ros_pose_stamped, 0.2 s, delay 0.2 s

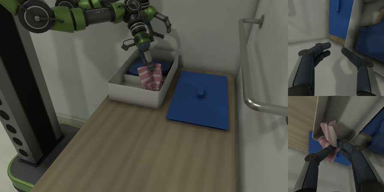R 537 126 150, 29 1 -96, -52 84 -15, 0, tips 0 -7 143, 12 4 146, -12 6 146. L 533 358 221, 74 2 -67, -67 -2 -74, 27, tips 0 22 145, 12 -21 146, -12 -22 146. Base. Camera 785 -626 574, -28 76 -58, 94 34 -1
right_pose: {position: {x: 0.5373, y: 0.1256, z: 0.1504}, orientation: {x: -0.281, y: 0.949, z: -0.037, w: 0.140}}
right_gripper: {position: 0.0000}
right_thumb: {thumb_x: 0.0000, thumb_y: -0.0069, thumb_z: 0.1432}
right_index: {index_x: 0.0115, index_y: 0.0037, index_z: 0.1463}
right_middle: {middle_x: -0.0115, middle_y: 0.0059, middle_z: 0.1460}
left_pose: {position: {x: 0.5327, y: 0.3581, z: 0.2206}, orientation: {x: -0.656, y: 0.637, z: -0.284, w: 0.289}}
left_gripper: {position: 0.0267}
left_thumb: {thumb_x: 0.0000, thumb_y: 0.0225, thumb_z: 0.1454}
left_index: {index_x: 0.0115, index_y: -0.0209, index_z: 0.1465}
left_middle: {middle_x: -0.0115, middle_y: -0.0217, middle_z: 0.1465}
base: {forward: 0.0000, left: 0.0000, turn_left: 0.000}

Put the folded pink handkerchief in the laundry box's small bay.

right_pose: {position: {x: 0.5395, y: 0.1263, z: 0.1480}, orientation: {x: -0.423, y: 0.896, z: -0.054, w: 0.121}}
right_thumb: {thumb_x: 0.0000, thumb_y: 0.0225, thumb_z: 0.1233}
right_index: {index_x: 0.0115, index_y: -0.0225, index_z: 0.1301}
right_middle: {middle_x: -0.0115, middle_y: -0.0197, middle_z: 0.1307}
left_pose: {position: {x: 0.5328, y: 0.3582, z: 0.2205}, orientation: {x: -0.656, y: 0.637, z: -0.284, w: 0.289}}
left_gripper: {position: 0.0264}
left_thumb: {thumb_x: 0.0000, thumb_y: 0.0222, thumb_z: 0.1453}
left_index: {index_x: 0.0115, index_y: -0.0207, index_z: 0.1470}
left_middle: {middle_x: -0.0115, middle_y: -0.0214, middle_z: 0.1464}
base: {forward: 0.0000, left: -0.0001, turn_left: 0.000}
